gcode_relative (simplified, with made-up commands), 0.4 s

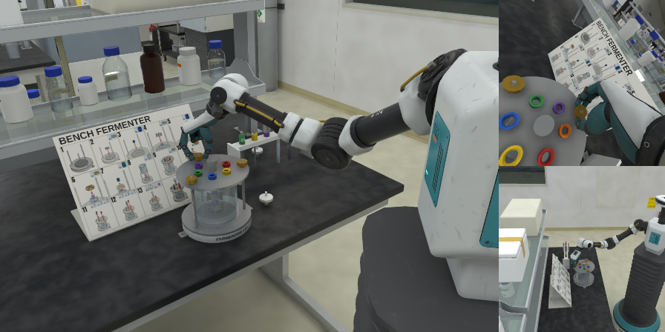R 581 -485 186, 2 0 -100, 100 2 2, 23, tips 8 26 124, 26 62 125, 7 67 126, -10 43 56, -22 42 51. Base. Camera 216 544 710, 18 -87 -46, -98 -19 -4

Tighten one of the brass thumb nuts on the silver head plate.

G91 G1 X-0.4 Y-0.5 Z11.8 A0.0 B0.0 C0.0 S38.4
M100 (thumb) 4.7 -4.1 1.1
M100 (index) -1.7 11.2 1.2
M100 (middle) 0.1 4.1 -0.6
M100 (ring) 0.2 -1.6 4.7
M100 (little) 0.3 -1.5 6.5
